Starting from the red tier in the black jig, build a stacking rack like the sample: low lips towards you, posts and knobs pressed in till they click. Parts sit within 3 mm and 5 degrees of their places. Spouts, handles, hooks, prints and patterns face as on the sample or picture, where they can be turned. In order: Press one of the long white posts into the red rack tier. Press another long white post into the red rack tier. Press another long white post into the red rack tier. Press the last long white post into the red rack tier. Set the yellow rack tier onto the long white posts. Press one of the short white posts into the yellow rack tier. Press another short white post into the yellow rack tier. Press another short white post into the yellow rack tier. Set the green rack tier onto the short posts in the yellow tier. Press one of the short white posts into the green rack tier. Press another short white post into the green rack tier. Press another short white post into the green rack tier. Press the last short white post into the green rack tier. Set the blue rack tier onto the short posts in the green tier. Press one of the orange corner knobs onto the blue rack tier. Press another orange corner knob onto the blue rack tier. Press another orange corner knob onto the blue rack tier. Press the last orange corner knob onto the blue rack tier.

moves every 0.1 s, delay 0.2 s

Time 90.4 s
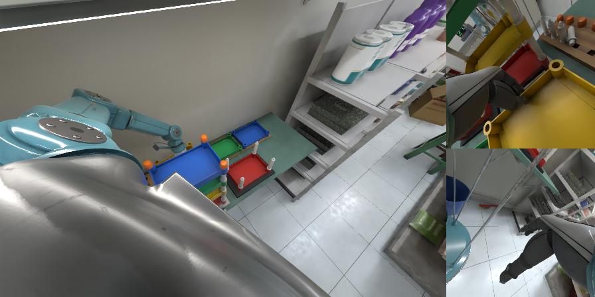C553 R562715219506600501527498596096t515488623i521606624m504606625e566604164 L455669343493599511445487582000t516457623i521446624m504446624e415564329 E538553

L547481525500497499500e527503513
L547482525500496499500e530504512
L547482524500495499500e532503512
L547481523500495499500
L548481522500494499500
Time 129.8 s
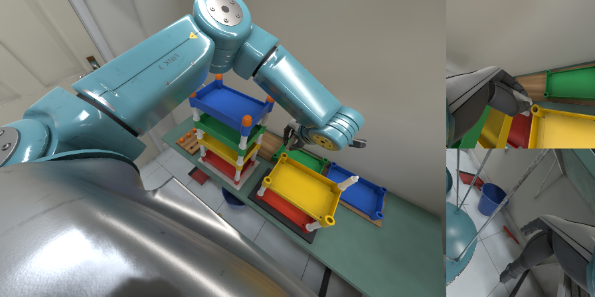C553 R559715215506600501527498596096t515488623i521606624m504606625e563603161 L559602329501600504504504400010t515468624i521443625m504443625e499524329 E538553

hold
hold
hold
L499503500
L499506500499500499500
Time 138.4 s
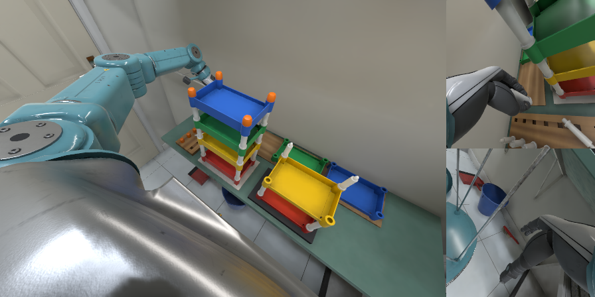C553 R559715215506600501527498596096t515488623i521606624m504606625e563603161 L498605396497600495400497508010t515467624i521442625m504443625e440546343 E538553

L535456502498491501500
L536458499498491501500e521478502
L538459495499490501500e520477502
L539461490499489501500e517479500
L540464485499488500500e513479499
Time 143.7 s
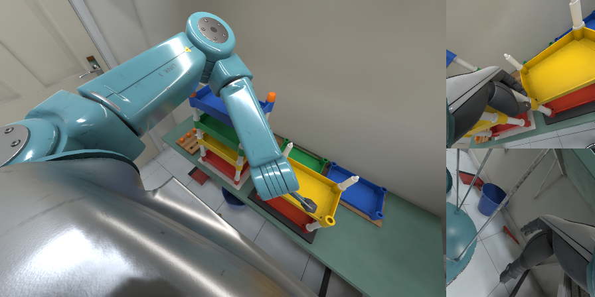C553 R559715215506600501527498596096t515488623i521606624m504606625e563603160 L539610303501600501458502409012t516470624i521442625m504444623e492531335 E538553

L500480499t500503500i500497500m500497500
L500463500t500508500i500489500m500488501
L501452502i500486500m500485501
L507458510500505500500t499506500i500490500m500489501e481471503
L513471520499510501500i500496500m500496501e474485508
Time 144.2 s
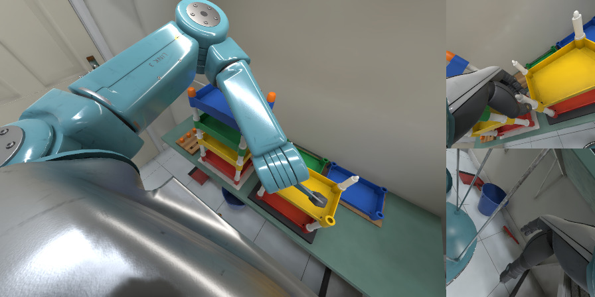C553 R559715215506600501527498596096t515488623i521606624m504606625e563603160 L538599303501600501458501409025t516475624i521434625m504435624e490526335 E538553

L519480531498514501500e468493511
L523484539498517502500e468498511
L524484543499519501500e469497509
L523485543499519501500
L521486544500519500500
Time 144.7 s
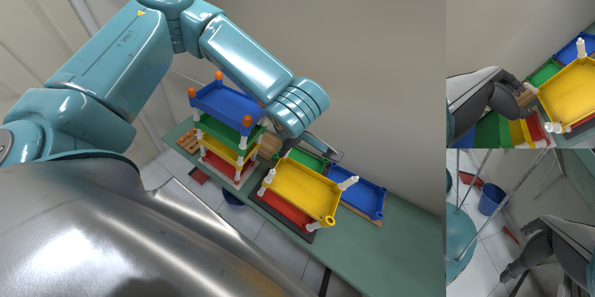C553 R559715215506600501527498596096t515488623i521606624m504606625e563603161 L549584319498600498436498423037t515479624i521427625m504428625e473518340 E538553

L519487544500520500500
L514489544500520500500
L511490543501519499500
L506493541501519499500
L501495540501519499500
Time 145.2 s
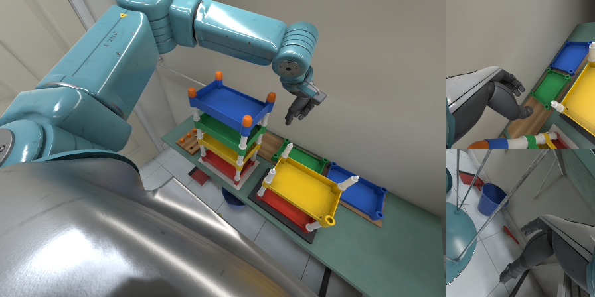C553 R559715215506600501527498596096t515488623i521606624m504606625e563603161 L558577343498600498413497450037t515479624i521427625m504428625e465521343 E538553

L497497539501519498500
L494500537501519498500
L492502533501518498500
L492502528501515498500e500511502
L493503521501512499500e502508501
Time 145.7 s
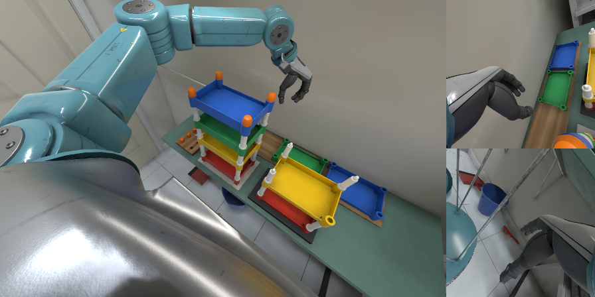C553 R559715215506600501527498596096t515488623i521606624m504606625e563603161 L556576363500600499402500482037t515479624i521427625m504428625e462528344 E538553

L494502514501508499500e501507501
L497502507500504500500e501503500
hold
hold
hold
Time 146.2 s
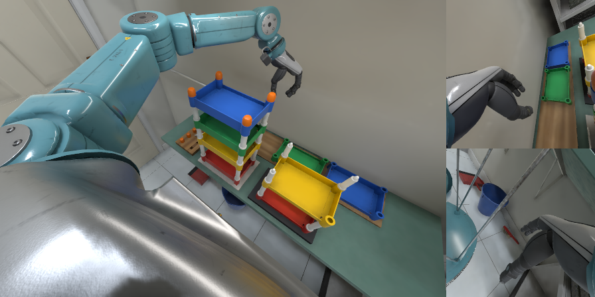C553 R559715215506600501527498596096t515488623i521606624m504606625e563603161 L554577369502600499400502494037t515479624i521427625m504428625e463530344 E538553

B500501500
B499508496
L499500500 B499520489
B498534482
B497546476
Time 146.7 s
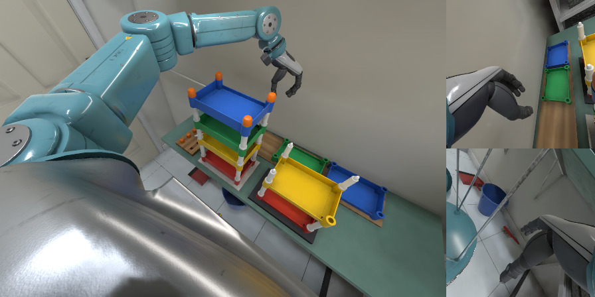C553 R559715215505600501527498596096t515488623i521606624m504606625e563603161 L554577369501600500400501494037t515479624i521427625m504428625e462530344 E538553

B497554472
B497558469
B497558469
B498554471
B498547475
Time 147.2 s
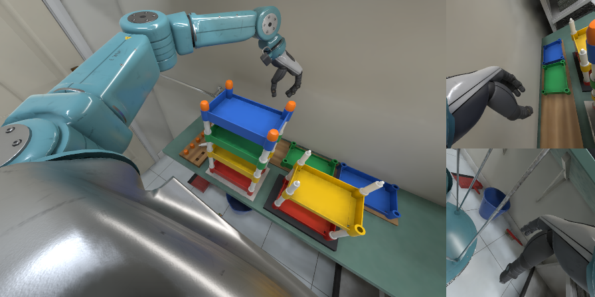C553 R559715215506600501527498596096t515488623i521606624m504606625e566603160 L554577369501600500400501494037t515479624i521427625m504428625e464530342 E538553

B498536481
B498523487
B499510494
hold
hold
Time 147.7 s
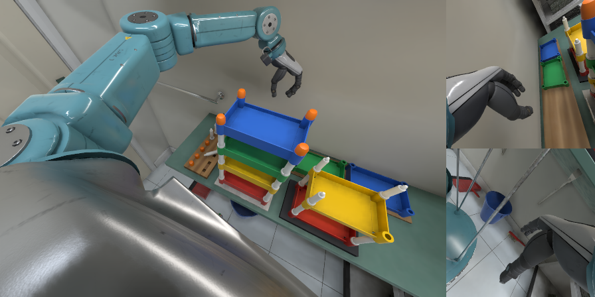C553 R559715215506600501527498596096t515488623i521606624m504606625e563603160 L554577369502600499400502494037t515479624i521427625m504428625e463530344 E538553

hold
hold
hold
hold
hold
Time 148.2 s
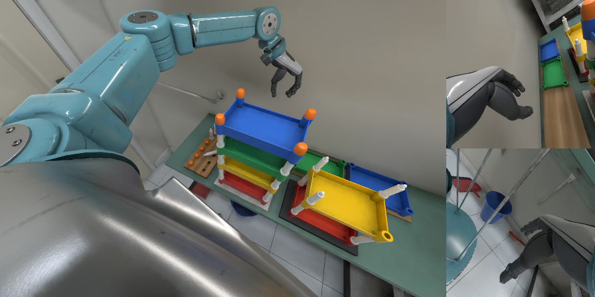C553 R559715215506600501527498596096t515488623i521606624m504606625e563603161 L554577369502600499400501494037t515479624i521427625m504428625e463530344 E538553

L495501503501503500500
L490502506502506500500
L484506508502510500500
L479512509503513500500
L473518511504515500500
L469522511504517500500
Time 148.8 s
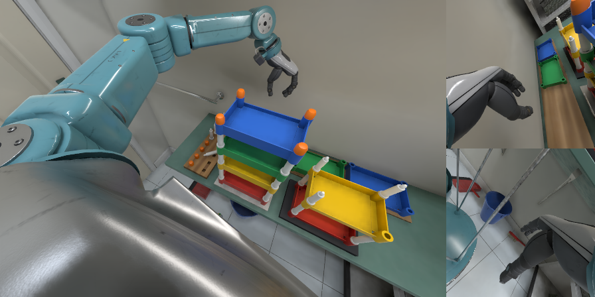C553 R559715215506600501527498596096t515488623i521606624m504606625e563603161 L549579372502600502400502505037t515479624i521427625m504428625e459533345 E538553

L468525509504518500500
L467528507504518499500
L466530504504518499500
L465532501504518499500e479513497
L464534497504518498500e477512496
